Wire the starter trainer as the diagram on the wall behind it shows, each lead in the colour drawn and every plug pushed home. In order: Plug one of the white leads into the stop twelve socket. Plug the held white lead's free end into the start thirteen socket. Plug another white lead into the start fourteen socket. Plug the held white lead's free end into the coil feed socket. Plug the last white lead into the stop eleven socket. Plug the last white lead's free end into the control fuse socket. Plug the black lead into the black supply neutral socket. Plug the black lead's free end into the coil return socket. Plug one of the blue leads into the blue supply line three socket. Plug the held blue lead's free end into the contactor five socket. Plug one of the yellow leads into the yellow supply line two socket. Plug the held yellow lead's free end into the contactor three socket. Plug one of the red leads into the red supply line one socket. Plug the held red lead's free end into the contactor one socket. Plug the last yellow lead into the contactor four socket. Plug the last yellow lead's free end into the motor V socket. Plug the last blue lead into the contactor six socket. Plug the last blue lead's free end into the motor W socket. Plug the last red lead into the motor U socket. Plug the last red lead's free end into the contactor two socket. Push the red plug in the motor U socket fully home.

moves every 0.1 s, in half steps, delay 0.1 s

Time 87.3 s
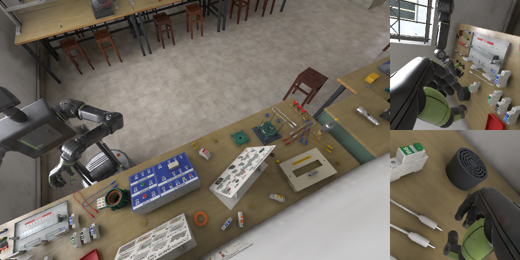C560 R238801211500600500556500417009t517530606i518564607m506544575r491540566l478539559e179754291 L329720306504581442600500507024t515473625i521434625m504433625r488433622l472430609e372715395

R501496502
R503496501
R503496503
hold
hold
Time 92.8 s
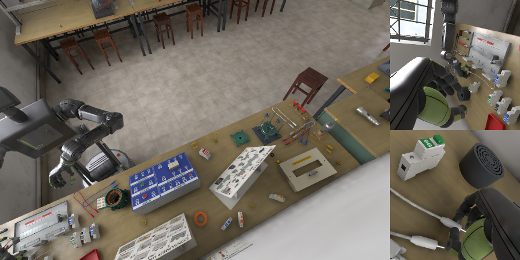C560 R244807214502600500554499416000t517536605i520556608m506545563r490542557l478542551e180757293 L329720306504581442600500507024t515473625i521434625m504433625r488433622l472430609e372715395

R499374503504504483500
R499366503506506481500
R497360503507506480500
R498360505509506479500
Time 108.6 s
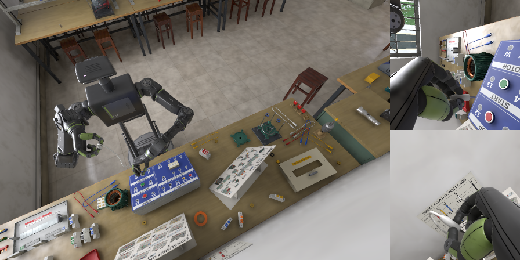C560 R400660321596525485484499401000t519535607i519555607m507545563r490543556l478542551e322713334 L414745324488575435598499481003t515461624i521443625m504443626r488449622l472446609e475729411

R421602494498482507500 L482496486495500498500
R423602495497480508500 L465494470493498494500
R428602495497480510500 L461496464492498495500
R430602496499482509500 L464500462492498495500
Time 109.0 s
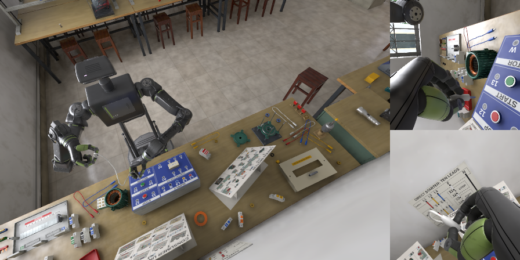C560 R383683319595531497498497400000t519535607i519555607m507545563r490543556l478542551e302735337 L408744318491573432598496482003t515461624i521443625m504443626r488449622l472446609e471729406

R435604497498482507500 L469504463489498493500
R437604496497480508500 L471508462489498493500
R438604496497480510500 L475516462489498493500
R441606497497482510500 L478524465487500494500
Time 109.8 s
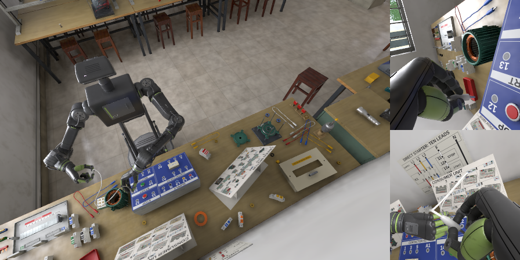C560 R357730317588542522527496404000t519535607i519555607m507545563r490543556l478542551e270764371 L400754301499562422598484485003t515461624i521443625m504443625r488449622l472446609e461732397

R454614496497480510500 L504536483492498495500t501486495
R456614495497480510500 L506530487
R458614497495480510500 L505524492497500499500
R463608497495482510500 L504516494
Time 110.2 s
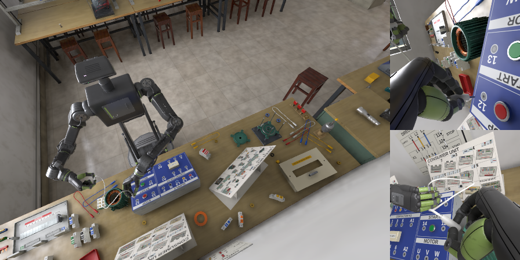C560 R346755317581548534541496409000t519535607i519555607m507545563r490543556l478542551e269770382 L401762298501559419597481487003t515461624i521443625m504443625r488449622l472446609e459735397

R477566500498488507500 L504508499
R492522501
hold
R503496503
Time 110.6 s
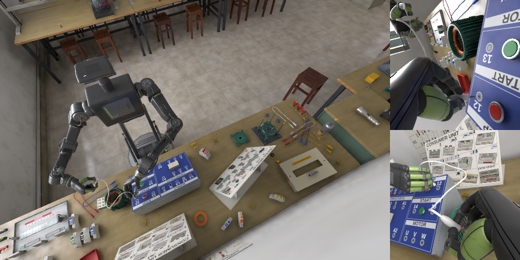C560 R343765317577550538546497411000t519535607i519555607m507545563r490543556l478542551e269772384 L401763297501559419597481487003t515461624i521443625m504443625r488449622l472446609e458736397

hold
hold
Rt500511494
hold
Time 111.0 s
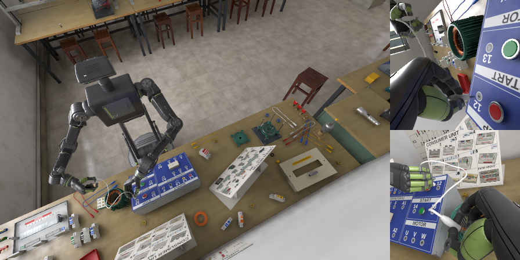C560 R343764317577551538546497411000t519535607i519555607m507545563r490543556l478542551e269771384 L401763297501559419597481487003t515461624i521443625m504443625r488449622l472446609e458736397

hold
hold
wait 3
L503498503
hold
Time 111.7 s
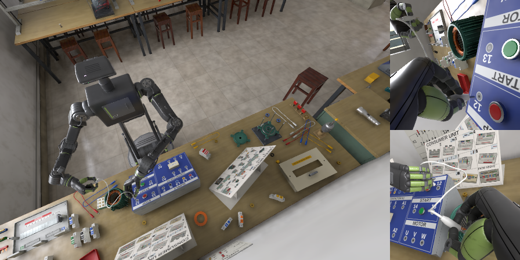C560 R343764317577551538546497411000t519535606i519555607m507545563r490543556l478542551e269771384 L401763297501559419597481487003t515461624i521443625m504443625r488449622l472446609e458736397

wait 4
L501498502
L503502501
L502508499503500501500
L502508499
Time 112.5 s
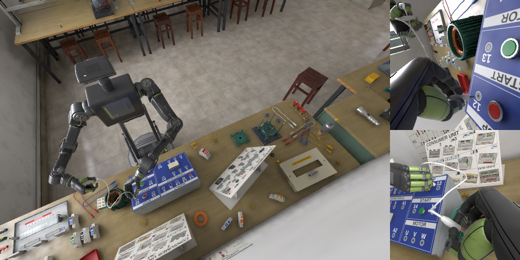C560 R343764317577551538546497411000t519535606i519555607m507545563r490543556l478542551e269771384 L402764297501559419597481487003t515461624i521443625m504443625r488449622l472446609e458737397

L502504499500500500500
L503502501
L503504501
hold
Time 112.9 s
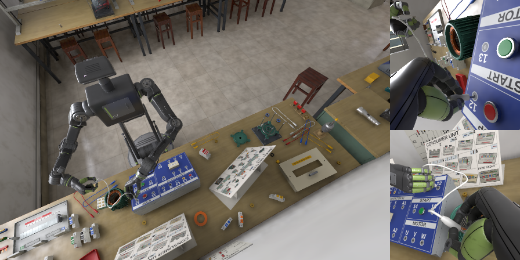C560 R343764317577551538546497411000t519535606i519555607m507545563r490543556l478542551e269771384 L402765296501560420597481487003t515461624i521443625m504443625r488449622l472446609e457737396

hold
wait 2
L503504501498500501500
L506512498496500500500
L509518496t502485494
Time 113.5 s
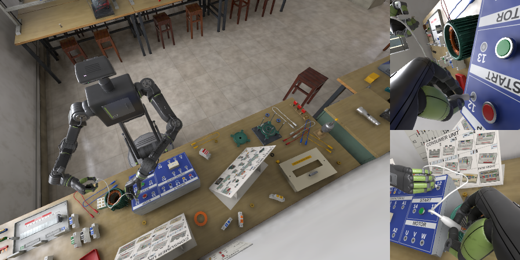C560 R343764317577551538546497411000t519535606i519555607m507545563r490543556l478542551e269771384 L402766296500559419597481487003t515461624i521443625m504443625r488449622l472446609e457738397

L511522494t502483494i500510497m501506498
L508520493t502481492i499511496
L511520494t503480492i499512496m501507497
Rt500511494 L511518494
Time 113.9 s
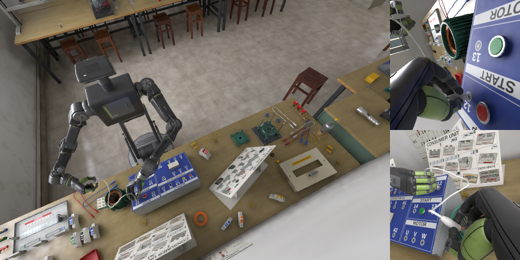C560 R343764317577551538546497411000t519535606i519555607m507545563r490543556l478542551e269771384 L403769295500558418597481486002t513459623i521442626m504442626r488449622l472446609e456740397

L510518492
L511516489
L512514491
L509516495
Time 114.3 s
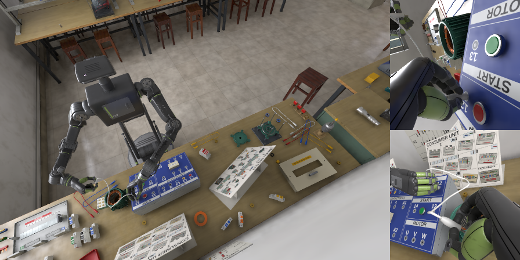C560 R343764317577551538546497411000t518535606i519555607m507545563r490543556l478542551e269771384 L403770295500558419597481486002t513458623i521442626m504441626r488449622l472446609e456740397

L507520497
L509520495
L509518495
L504508499
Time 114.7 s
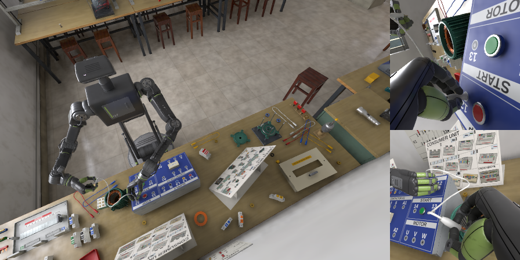C560 R343764317577551538546497411000t518535606i519555607m507545563r490543556l478542551e269771384 L403770295500558418597481486002t512459623i521442626m504441626r488449622l472446609e456740397

L501498502
L499496503
hold
hold
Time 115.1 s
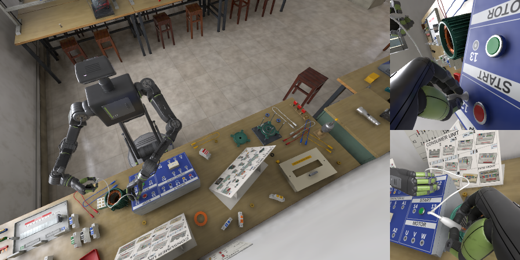C560 R343765316577551539546497411000t518535606i519555607m507545563r490543556l478542551e269771383 L403769295501559419597481487002t513459623i521442626m504441626r488449622l472446609e456740397

hold
hold
Lt504485494i499510496m500507496
Lt503493497i500505498m500503498r500496500l500496500
Lt502506500i500497499m500496499r500492500l500490500
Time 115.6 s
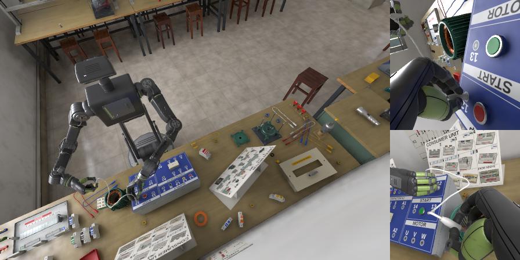C560 R343764317577551538546497411000t518535606i519555607m507545563r490543556l478542551e269771384 L403769295501559419597481487003t513459623i521442626m503441626r488448622l472445609e456740397

Lt502513501i500492500m500492499r500487500l500487500
Lt502514501i500491500m501492499r500491499
Lr500492500l500493500
Lt500504500
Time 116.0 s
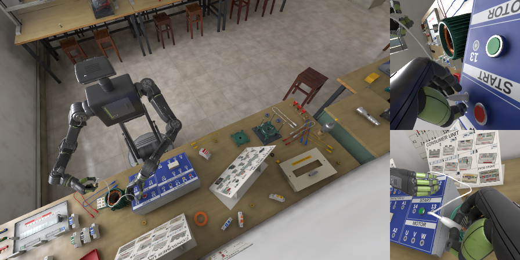C560 R343764317577551538546497411000t518535606i519555607m507545563r490543556l478542551e269771384 L403770295501558419597480487024t515473624i521433625m504433625r488436621l472432609e456740397

hold
L501494508i500501500
L497482525
L492472541e529484515
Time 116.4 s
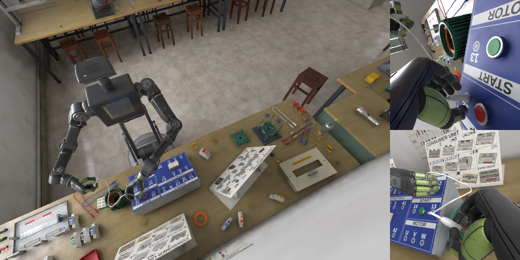C560 R343764317577551538546497411000t518535606i519555607m507545563r490543556l478542551e269771384 L402768297501558419597481487026t515474624i521433625m504433625r488433622l472431609e458739398

L485464555
R509494507501502502500 L480462561
R545478517511508507500e503496486 L480464565503502501500
R582464529521516511500e508490469 L487460567503500503500
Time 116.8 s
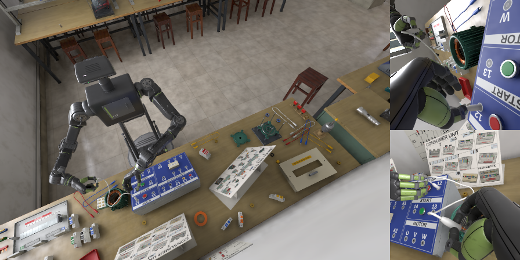C560 R347763318577551538544501410000t518535606i519555607m507545563r490543556l478542551e269771383 L398761309501558419597480487026t515474624i521434625m504433625r488433622l472431609e465736402

R599456535523520510500e516488458 L503460565505498507500
R600458537519520510500e528492451 L520462565508498510500
R600460537515520507500e547500448 L535462564511498511500
R600464537512520504500e564510450 L542462561511498513500
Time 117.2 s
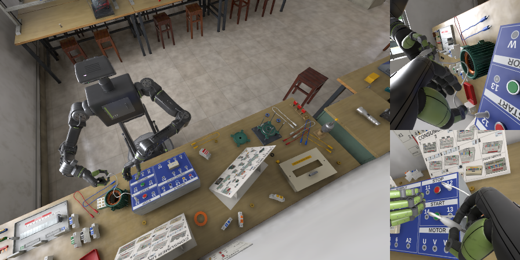C560 R368754325579552534530517406000t518535606i519555607m507545563r490543556l478542551e275770373 L402753323499562422598487488026t515474624i521434625m504433625r488433622l472431609e474733410

R600468537506520500500 L548462559512498515500
R600472539502520495500 L552464559512498515500
R600474539499518492500 L553462561512498515500
R602476538497514486500 L553462561514496514500
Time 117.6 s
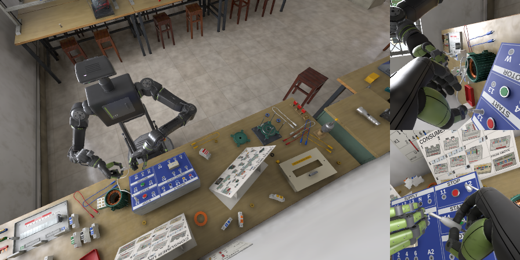C560 R390748332584548523516519403000t518535606i519555607m507545563r490543556l478542551e294774366 L412745336493568427599499489026t515474624i521434625m504433625r488433622l472431609e482732423

R602480538493512481500 L552462559514496514500
R600484539491510478500 L550464558512496515500
R600488537489506472500 L550464558512498515500
R601492535490502467500e561526541 L550462558512498515500e522484564
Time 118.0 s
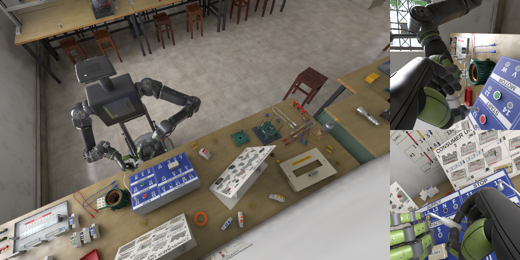C560 R412744340593535515512511401000t518535606i519555607m507545563r490543556l478542551e314781371 L423738349487573433599510492026t515474624i521434625m504433625r488433622l472431609e489729436

R601498535491498465500e536512521 L550462558512496515500e520482565
R589502531492496467500e522502507 L545466551511496513500e516484558
R551502517494496479500e511502502 L525480531507498508500
Re503500501 L505492509503500503500
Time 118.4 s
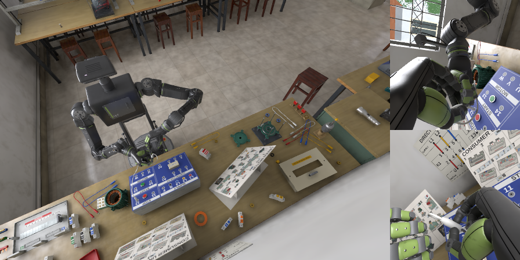C560 R431743346598515516516502401000t517535606i519555607m507545563r490543556l478542551e321782374 L432732359481576438598520495026t515474624i521434625m504433625r488433622l472431609e492726448

R495500498
hold
hold
hold
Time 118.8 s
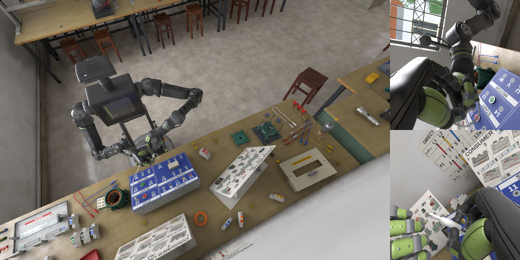C560 R431743346598515516516502401000t517535606i519555607m507545563r490543556l478542551e320782374 L432732359481577439598520495026t515474624i521434625m504433625r488433622l472431609e492726448

R496498501
hold
hold
R496498500
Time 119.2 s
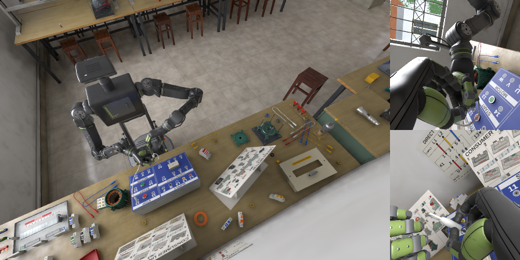C560 R431744346598515516516502401000t517535606i519555607m507545563r490543556l478542551e320783374 L432732359481577439598520495026t515474624i521434625m504433625r488433622l472431609e492726448

L496498501
hold
L495504493497500499500
L490514480493498498500
L489522470489498498500
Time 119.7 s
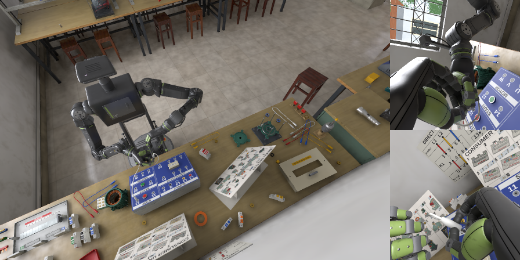C560 R431744346598515516516502401000t517535606i519555607m507545563r490543556l478542551e320782374 L432733358481576438598520495026t515474624i521434625m504433625r488433622l472431609e491727447

L487522466487498499500
L489518466491498499500
L489516466493498498500
L493510475i500499500
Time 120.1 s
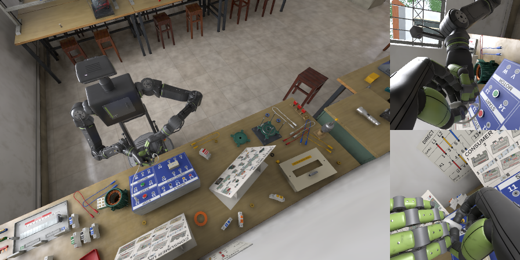C560 R431744346598515516516502401000t517535606i519555608m507545563r490543556l478542551e320782374 L430737350483571432598519495026t515474624i521434625m504433625r488433622l472431609e490731442

L496502489
hold
hold
hold
hold
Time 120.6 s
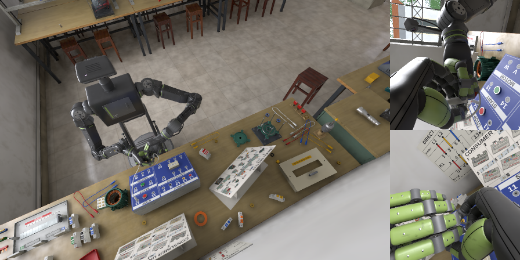C560 R431744346598515516516502401000t517535606i519555608m507545563r490543556l478542551e320783374 L430739348483570431598518495026t515474624i521433625m504433625r488433622l472431609e489731441

hold
L496498500
hold
L496496500
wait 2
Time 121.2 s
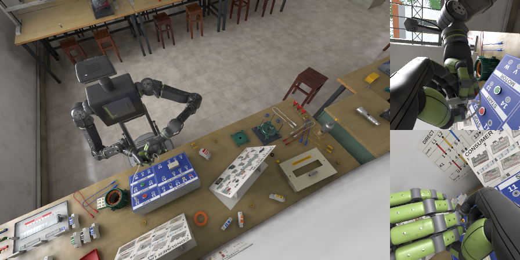C560 R431744346598515516516502401000t517535606i519555608m507545563r490543556l478542551e320782374 L429738347483570431598518495026t515474624i521433625m504433625r488433622l472431609e489731441

L500492500
L503486497
L503488497
hold
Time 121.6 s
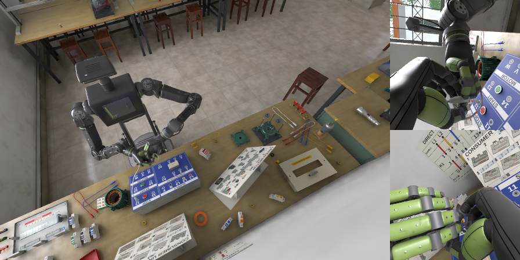C560 R431744346598515516516502401000t517535606i519555608m507545563r490543556l478542551e320782374 L430737347483570431598518495026t515474624i521433625m504433625r488433622l472431609e489731440

hold
hold
Lt500496500i500505500m500504500r500505500l500505500
hold
Li500505500m500504500r500505500l500505500
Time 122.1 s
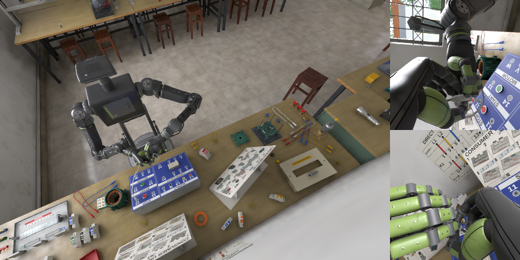C560 R431744346598515516516502401000t517535606i519555608m507545563r490543556l478542551e320783374 L430737347483570431598518495020t515471624i521436625m504435625r488437622l472434609e489731440

Lt500497500i500505500m500504500r500505500l500506500
Lt500497500i500505500m500504500r500505500l500506500
Lt500497500i500505500m500504500r500505500l500506500
Lt500497500i500506500m500504500r500505500l500506500
